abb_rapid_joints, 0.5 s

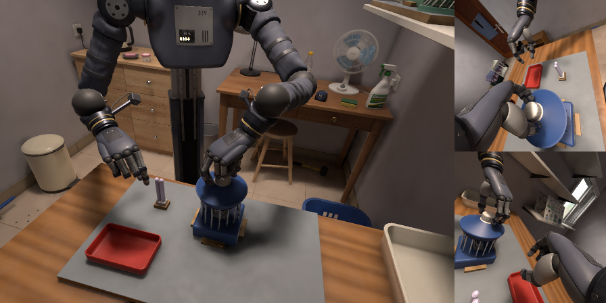R joints 1 26 -2 118 44 -57 -5, 517 -204 207, 29 29 -91, 87 31 38, 17, tips 15 24 125, 16 69 126, 6 44 75, -10 40 66, -21 39 59. L joints 54 17 -55 80 72 -74 -37, 550 -12 206, 0 1 -100, -11 99 1, 47, tips 15 -16 124, 23 -78 126, 6 -78 126, -10 -40 65, -22 -39 59. Torso joints 784. Base. Camera 1008 -162 614, -78 27 -57, 29 96 6
T_ROB_R: MoveAbsJ [0.7,26.4,-1.7,117.9,44.3,-56.5,-4.9], vmax, fine, tool0;
T_ROB_R: g_MoveTo 17.3;
T_ROB_R: Set_thumb [15.3,23.9,124.7];
T_ROB_R: Set_index [15.5,68.7,125.7];
T_ROB_R: Set_middle [6.3,43.7,74.9];
T_ROB_R: Set_ring [-9.9,40.1,66.3];
T_ROB_R: Set_little [-21.0,39.2,59.2];
T_ROB_L: MoveAbsJ [53.9,16.8,-54.6,80.1,72.3,-73.6,-37.1], vmax, fine, tool0;
T_ROB_L: g_MoveTo 47.1;
T_ROB_L: Set_thumb [15.0,-15.8,124.3];
T_ROB_L: Set_index [23.5,-77.5,125.8];
T_ROB_L: Set_middle [5.9,-78.2,125.6];
T_ROB_L: Set_ring [-9.8,-40.1,65.2];
T_ROB_L: Set_little [-21.6,-39.3,58.5];
Set_torso [784.2];
Set_base [0.0,0.0,0.0];

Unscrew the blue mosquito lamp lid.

T_ROB_R: MoveAbsJ [0.7,26.3,-1.7,118.0,44.2,-56.6,-4.8], vmax, fine, tool0;
T_ROB_R: g_MoveTo 17.8;
T_ROB_R: Set_thumb [15.3,24.1,124.7];
T_ROB_R: Set_index [15.4,69.1,125.7];
T_ROB_R: Set_middle [6.1,43.6,74.6];
T_ROB_R: Set_ring [-9.8,40.2,65.8];
T_ROB_R: Set_little [-20.7,39.2,59.1];
T_ROB_L: MoveAbsJ [64.7,4.0,-58.3,50.2,88.8,-96.4,-91.7], vmax, fine, tool0;
T_ROB_L: g_MoveTo 47.4;
T_ROB_L: Set_thumb [15.0,-16.0,124.4];
T_ROB_L: Set_index [23.5,-77.3,125.8];
T_ROB_L: Set_middle [5.8,-78.6,125.6];
T_ROB_L: Set_ring [-9.8,-40.1,65.9];
T_ROB_L: Set_little [-21.4,-39.3,58.7];
Set_base [0.2,0.0,0.0];
